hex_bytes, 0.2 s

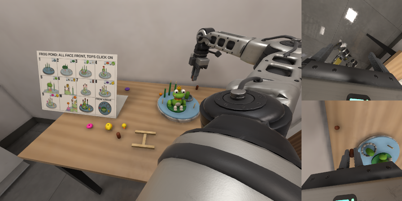R 250 290 564, 1 100 1, 13 1 -99, 14. L -458 277 -129, 0 100 0, -13 0 99, 110. Base. Head -53 39. Camera 410, 0 63 77, 100 0 0

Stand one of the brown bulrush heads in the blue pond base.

5E286572D7FA815617F07800800800800800800000800800800800800
